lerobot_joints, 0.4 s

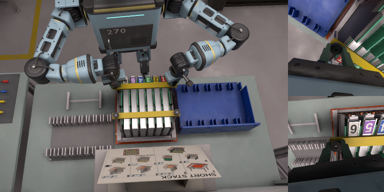R joints 92 30 -88 124 85 -92 -92, 318 -87 1025, 0 0 -100, -10 99 0, 29. L joints 88 53 -83 128 85 -93 93, 337 216 1028, -1 0 -100, 34 -94 -1, 31. Torso joints 516. Base. Camera 822 -8 2119, -36 5 -93, 12 99 1
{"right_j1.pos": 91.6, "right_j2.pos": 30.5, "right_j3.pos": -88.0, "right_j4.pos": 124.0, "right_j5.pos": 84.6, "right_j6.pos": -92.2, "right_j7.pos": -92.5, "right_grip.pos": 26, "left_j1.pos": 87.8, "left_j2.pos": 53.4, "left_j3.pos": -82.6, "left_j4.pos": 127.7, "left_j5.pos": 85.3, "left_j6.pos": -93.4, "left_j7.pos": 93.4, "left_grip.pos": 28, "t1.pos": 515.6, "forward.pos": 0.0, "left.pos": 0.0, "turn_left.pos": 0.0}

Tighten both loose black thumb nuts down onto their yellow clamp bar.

{"right_j1.pos": 90.8, "right_j2.pos": 30.6, "right_j3.pos": -86.7, "right_j4.pos": 124.3, "right_j5.pos": 84.4, "right_j6.pos": -93.4, "right_j7.pos": -41.7, "right_grip.pos": 21, "left_j1.pos": 89.6, "left_j2.pos": 53.1, "left_j3.pos": -84.1, "left_j4.pos": 127.5, "left_j5.pos": 85.4, "left_j6.pos": -92.7, "left_j7.pos": 42.3, "left_grip.pos": 19, "t1.pos": 514.5, "forward.pos": 0.1, "left.pos": 0.0, "turn_left.pos": 0.0}
